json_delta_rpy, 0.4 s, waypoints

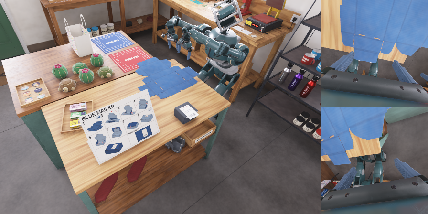R 331 -279 110, -5 29 -95, -1 -96 -29, 110. L 414 -51 185, 0 0 -100, 0 -100 0, 110. Base. Camera 1426 1004 1054, -42 -55 -72, -82 57 4

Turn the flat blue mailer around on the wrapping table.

{"right": {"position": {"x": 9.6, "y": 17.1, "z": 8.2}, "rotation": {"roll": -9.0, "pitch": -1.1, "yaw": 1.6}}, "left": {"position": {"x": -0.3, "y": -0.3, "z": 0.8}}, "base": {"forward": -0.1, "left": 0.1, "turn_left": 0.0}}
